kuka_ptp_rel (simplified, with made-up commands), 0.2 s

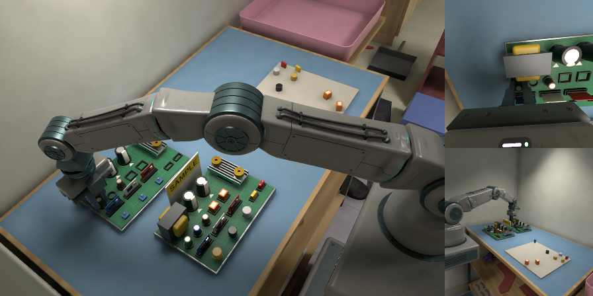R joints -23 69 3 40 -2 70 28, 712 286 42, 0 0 -100, -6 -100 0, 14. Torso joints 457. Base. Camera 164 503 774, 39 -52 -76, -84 -54 -6

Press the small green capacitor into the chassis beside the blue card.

PTP_REL {A1 0.00, A2 -0.05, A3 -0.01, A4 0.16, A5 -0.01, A6 -0.19, A7 0.00}
GRIP(24.1)
